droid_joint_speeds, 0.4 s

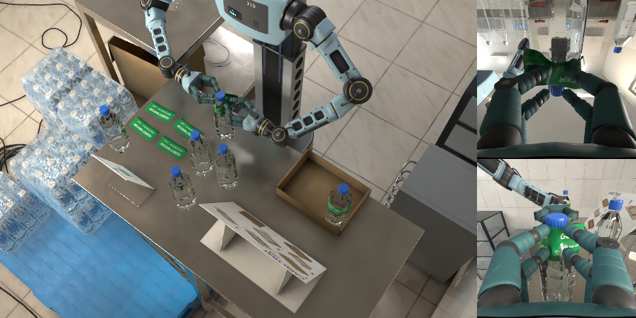R joints 23 45 -56 111 139 -37 -7, 366 36 240, 0 100 0, 100 0 0, 16, tips 19 -16 131, 19 16 131, -19 16 131, -19 -18 132. L joints 13 64 -45 106 -23 58 -22, 366 109 228, -1 -100 0, 100 -1 0, 16, tips 18 17 131, 19 -15 131, -19 -16 131, -19 16 131. Torso joints 843. Base. Camera 1164 836 1840, -35 -31 -88, -59 80 -5

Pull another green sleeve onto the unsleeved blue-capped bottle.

[-0.06, 0.00, 0.03, -0.07, 0.03, -0.07, -0.09, 0.86, 0.000, 0.000, 0.000, 0.000, 0.000, 0.000, 0.000, 0.000, 0.000, 0.000, 0.003, -0.001, 0.00, -0.01, 0.00, -0.02, 0.00, 0.02, -0.01, 0.87, 0.002, 0.001, 0.003, 0.000, -0.003, -0.001, 0.000, 0.000, 0.000, 0.000, 0.000, 0.000, 0.000, 0.000, 0.000, 0.000]
